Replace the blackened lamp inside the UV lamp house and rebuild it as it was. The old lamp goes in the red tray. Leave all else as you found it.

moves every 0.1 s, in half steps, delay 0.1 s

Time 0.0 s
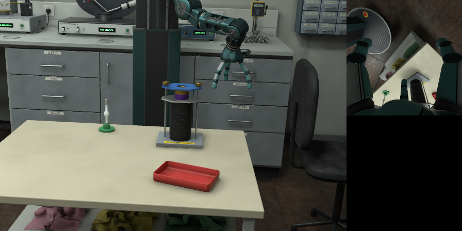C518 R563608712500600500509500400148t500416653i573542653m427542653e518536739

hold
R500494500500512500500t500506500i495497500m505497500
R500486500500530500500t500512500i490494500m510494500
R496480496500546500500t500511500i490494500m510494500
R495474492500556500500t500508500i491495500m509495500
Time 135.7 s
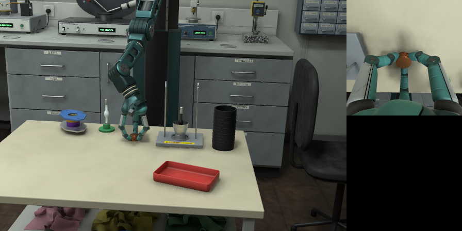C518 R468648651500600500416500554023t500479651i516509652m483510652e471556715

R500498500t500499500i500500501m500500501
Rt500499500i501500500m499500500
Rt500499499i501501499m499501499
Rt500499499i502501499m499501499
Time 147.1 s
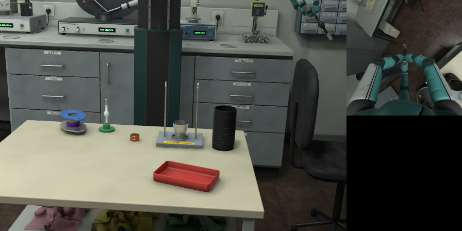C518 R612527628560577481421561498005t500489651i509505652m490506652e530508693

B517499428
B518499425
B518499423
R498498500 B517499425
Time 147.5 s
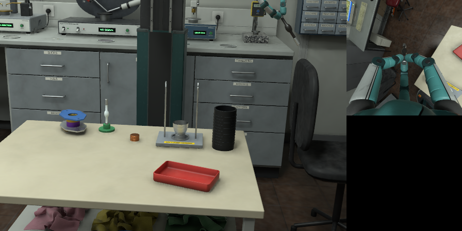C518 R576528598555577469422561514005t500489651i509505652m490506652e509508679

B516499430
B515499438
R503498503 B513499448
B509499460
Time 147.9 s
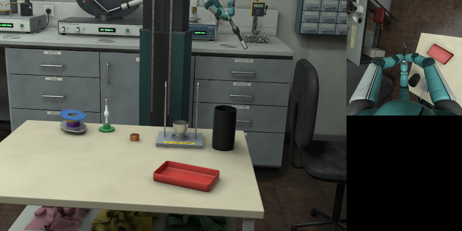C518 R534528576548577459427561530005t500489651i509505652m490506652e486508670

B506499473
R506498503 B503500488
R506498503
hold
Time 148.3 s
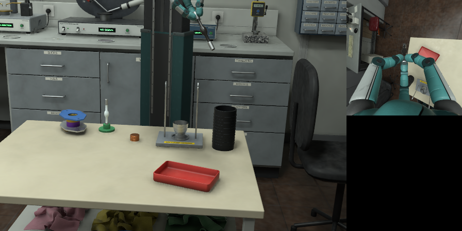C518 R516528570544577455430561536005t500489651i509505652m490506652e476508667

R503500501
hold
hold
hold
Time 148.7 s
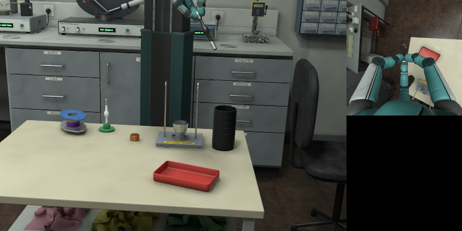C518 R517528570544577455430561536005t500489651i509505652m490506652e476508667

hold
hold
hold
R500504500
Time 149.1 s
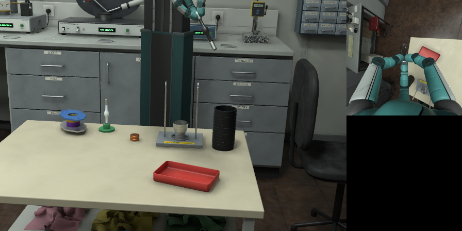C518 R517528570544577455430561536005t500489651i509505652m490506652e476508667

R500512500e500512500
R500522500e500522500
R500528500e500530500
R500532500e500534500
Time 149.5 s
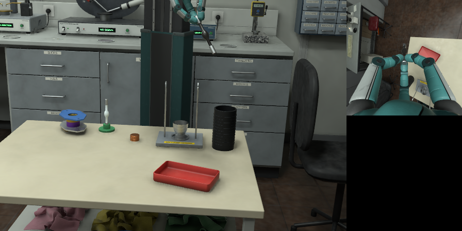C518 R517531570544577455430561536005t500489651i509505652m490506652e476510667

R500538500e500540500
R498546501e500546500
R498552501t500523485i470484475m531482473e500548500
R500548500e500546500
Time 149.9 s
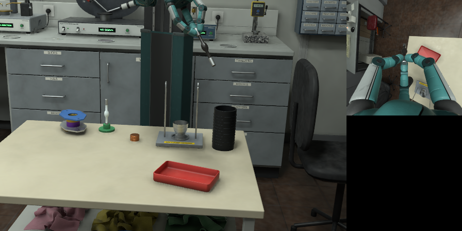C518 R517540570544577455430561536005t500489651i509505652m490506652e476519667

R500546500e500544500
R500542500e500542500
R500540500e500542500
R500544500e500546500
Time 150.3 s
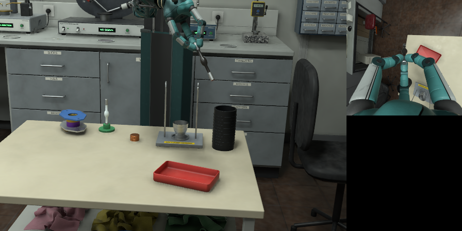C518 R517550570544577455430561536005t500489651i509505652m490506652e476528667

R500546500e500548500
R500546500e500546500
R500544500e500546500
R501544502e500546500
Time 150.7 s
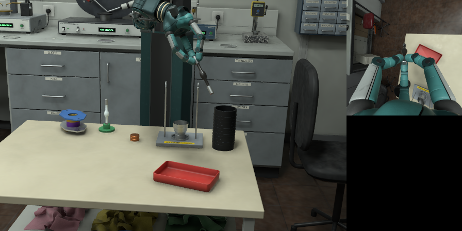C518 R517560570544577455430561536005t500489651i509505652m490506652e476538667

R501542502e500544500
R500542500e500542500
R498544501e500544500
R498538501e500540500
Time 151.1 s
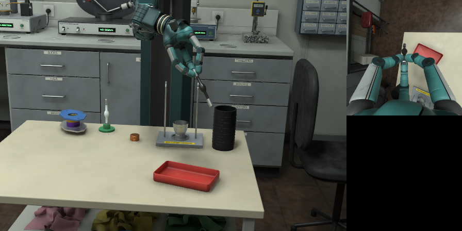C518 R517569570544577455430561536005t500489651i509505652m490506652e477547667

R500538500e500538500
R500538500e500538500
R500538500e500538500
R500536500e500538500
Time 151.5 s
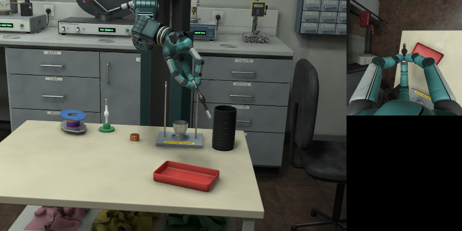C518 R517577570544577455430561536005t500489651i509505652m490506652e476556667

R500538500e500540500
R500542500e500544500
R500544500e500546500
R500548500e500548500
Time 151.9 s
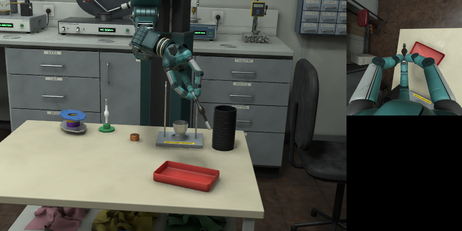C518 R517586570544577455430561536005t500489651i509505652m490506652e476564667

R500546500e500548500
R498548501e500548500
R498544501e500546500
R500544500e500544500
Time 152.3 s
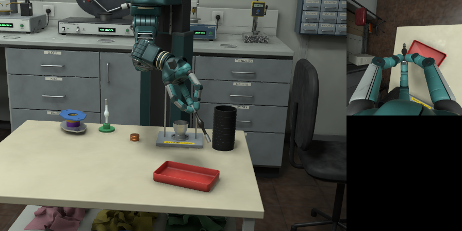C518 R517596570544577455430561536005t500489651i509505652m490506652e476574667

R500544500e500544500
R500542500e500544500
R500544500e500546500
R500544500e500546500
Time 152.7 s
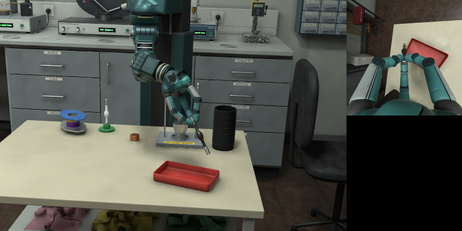C518 R517605570544577455430561536005t500489651i509505652m490506652e476583667

R500544500e500546500
R500540500e500544500
R500534500e500540500
R500526500e500530500
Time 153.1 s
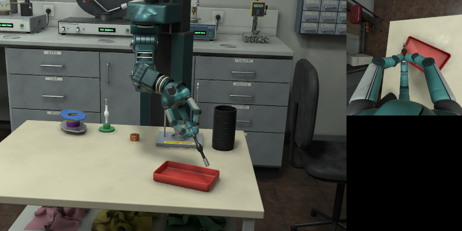C518 R517614570544577455430561536005t500489651i509505652m490506652e476593667

R500518500e501520502
R501512502
hold
hold
